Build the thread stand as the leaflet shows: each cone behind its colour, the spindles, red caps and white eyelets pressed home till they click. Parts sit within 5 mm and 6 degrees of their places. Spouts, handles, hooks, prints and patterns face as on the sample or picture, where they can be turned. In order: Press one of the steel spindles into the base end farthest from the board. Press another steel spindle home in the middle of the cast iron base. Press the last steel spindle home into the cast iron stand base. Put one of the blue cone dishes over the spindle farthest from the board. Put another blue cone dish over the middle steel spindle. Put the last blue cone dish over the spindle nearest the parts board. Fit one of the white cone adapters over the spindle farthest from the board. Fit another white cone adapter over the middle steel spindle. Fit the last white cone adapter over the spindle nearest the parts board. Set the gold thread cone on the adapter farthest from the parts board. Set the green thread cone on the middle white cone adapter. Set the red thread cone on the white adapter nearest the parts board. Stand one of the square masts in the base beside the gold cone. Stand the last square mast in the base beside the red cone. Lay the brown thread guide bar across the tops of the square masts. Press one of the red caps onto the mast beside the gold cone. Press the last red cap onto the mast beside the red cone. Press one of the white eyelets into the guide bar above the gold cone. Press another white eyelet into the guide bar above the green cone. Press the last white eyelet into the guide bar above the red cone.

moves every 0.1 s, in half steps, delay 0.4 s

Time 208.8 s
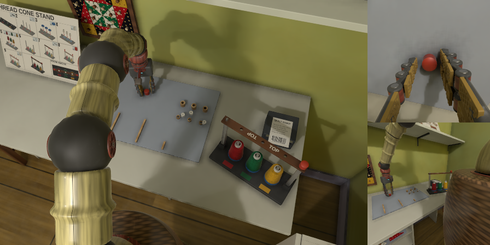C561 R446769441500600499400499498038e447631360

hold
hold
hold
hold
hold
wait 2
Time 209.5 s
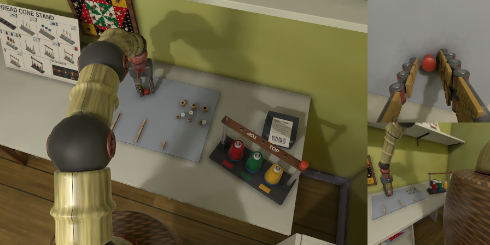C561 R446769441500600499400500498031e447631360

hold
hold
R503486497
R503466497
R514446487500504500500
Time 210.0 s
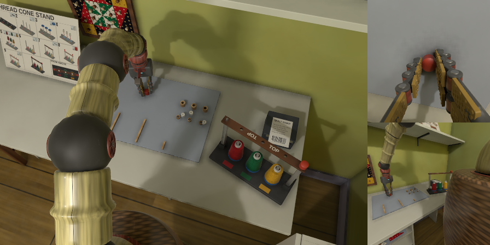C561 R446769441500600499400500498022e447631360

R533434470500508500500
R555434451500512500500
R568436442498516499500
R576440436498518499500
R576442436498518499500
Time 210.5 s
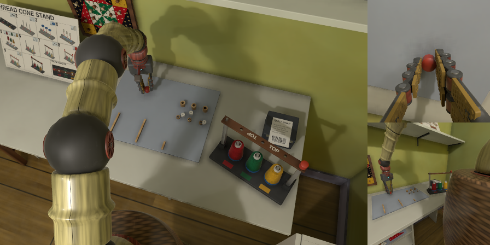C561 R448762439500600500400500500022e448625359

R576444436498516499500
R576444438498516499500
R576442436498518499500
R574442436498518499500
R574442436498518499500
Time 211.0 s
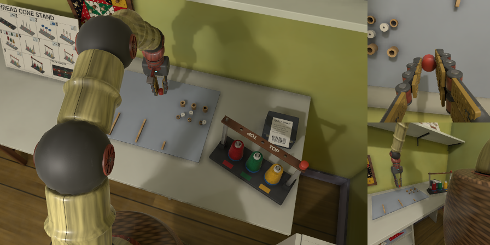C561 R467746424500600500401499514022e458604349

R574442436498516499500
R574442438498516499500
R574442438499518498500
R574442438499518498500
R574442436498516499500
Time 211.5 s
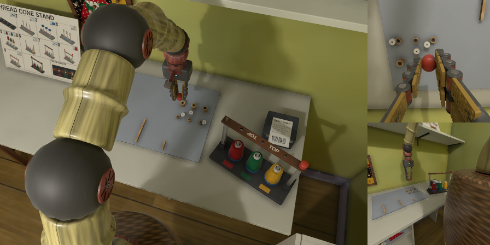C561 R487731407499600501405499530022e468588336

R574442436498516499500
R576442436498518499500
R574446438498518499500
R571452439499518498500
R558472450499516498500
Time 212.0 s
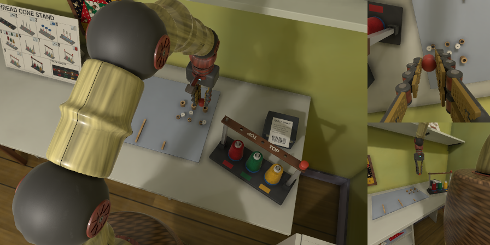C561 R507716391499600501410499544022e476575322

R538500469499514498500
R517518484498510499500
R505512495
hold
hold
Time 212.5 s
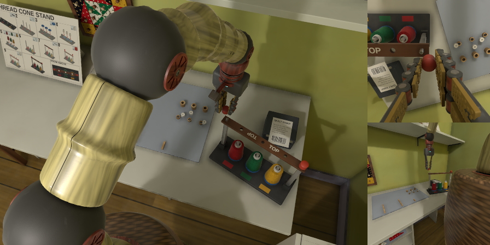C561 R525706376500600501419499558022e482567309

hold
hold
hold
R496496499
hold
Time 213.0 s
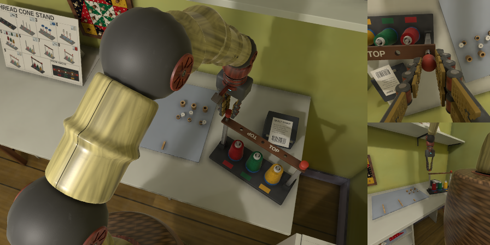C561 R526709375500600500420500561022e484568310

R497496497
hold
hold
R494502490
R492508483502500499500
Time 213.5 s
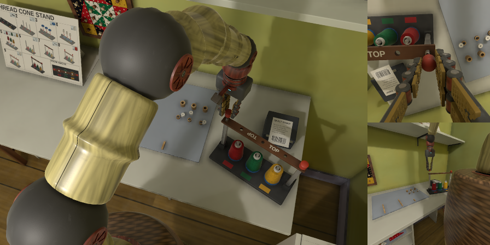C561 R526709375500600500420500561022e484568310

R494510486
R498508493
R499510498
R499510498
R499504498
R497498497
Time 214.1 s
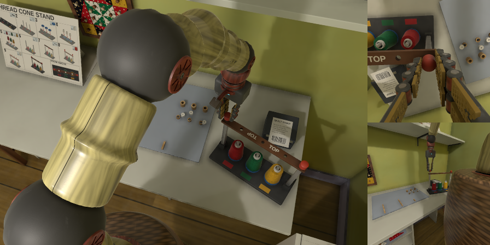C561 R525710373501600501420500561022e484568309

hold
hold
R499502498
R500510500
R499514498
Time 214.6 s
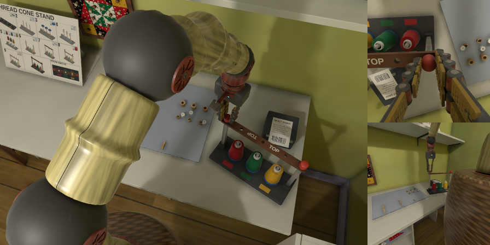C561 R525713373500600501420500561022e484569310

R499512498
R497516495
R497522495
hold
R495522495
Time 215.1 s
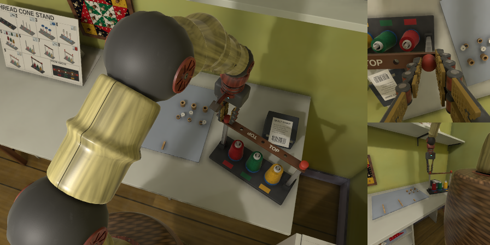C561 R526714373501600501420500561022e485570311

hold
hold
R494508492
R494496490
R496492493
